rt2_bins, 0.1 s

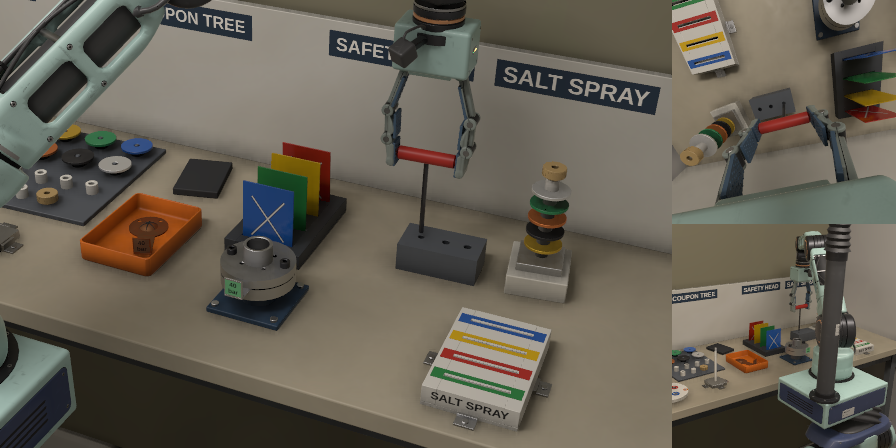R 576 -331 165, -1 0 -100, -4 100 0, 78. Base. Camera -578 -643 775, 80 30 -52, 37 -93 3

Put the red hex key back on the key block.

0 128 128 126 128 128 128 129 128 128 128
